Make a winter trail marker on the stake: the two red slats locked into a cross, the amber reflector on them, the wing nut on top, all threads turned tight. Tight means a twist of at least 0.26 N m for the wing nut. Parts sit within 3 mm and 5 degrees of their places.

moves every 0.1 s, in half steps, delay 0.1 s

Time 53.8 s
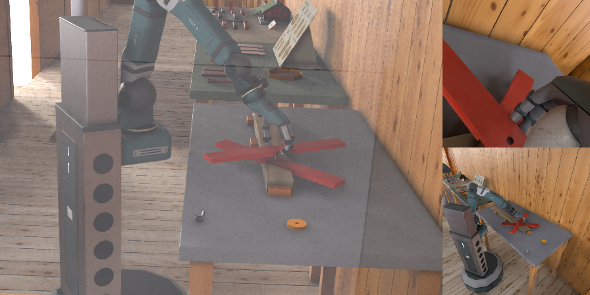C519 R543651701513599506568495427044t516517625i521577625m504573624e454554763

R500506500
R500508500
R500508500
R500506500
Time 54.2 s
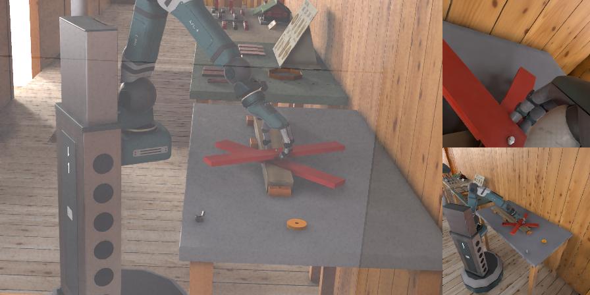C519 R543653701513599506568495427044t516517625i521577625m504573624e455554762

R500506500
R500508500
R500508500
R500506500
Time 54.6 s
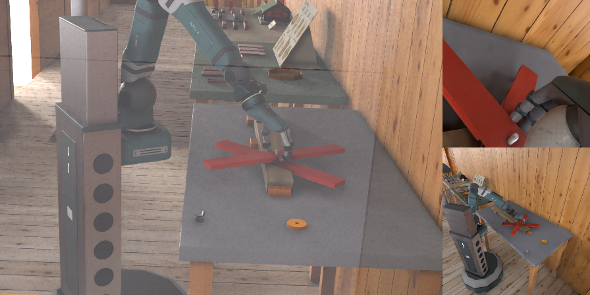C519 R543655701513599506568495427044t516517625i521577625m504573624e456554761

R500502500
hold
hold
R500498500
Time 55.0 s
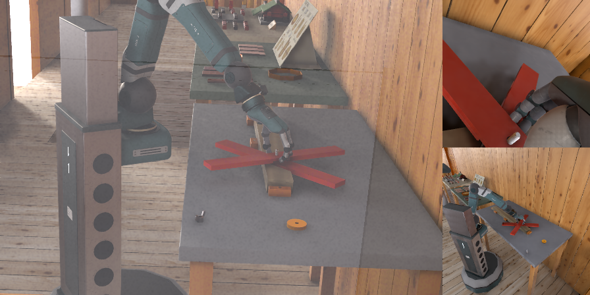C519 R543656701513599506568495427044t516517625i521577625m504573624e457554761

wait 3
Rt502513498i499490499m500498500
Rt500502500i500498500m500499500
Rt500498500i500502500m500502500
Rt500496500i500503500m500504500
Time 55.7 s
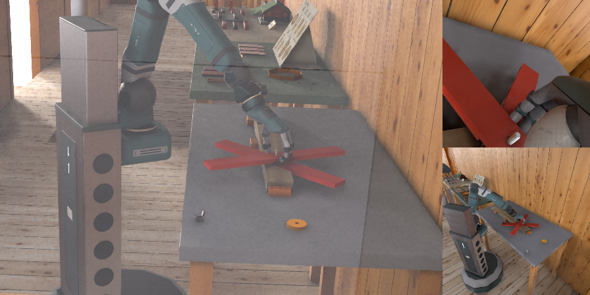C519 R543656701513599506568495427045t516516625i521578626m504574625e457554761

Rt500492500i500507500m500509500
Rt499489499i500511499m500511500
Rt499489499i500506499
Rt499492499i500502500
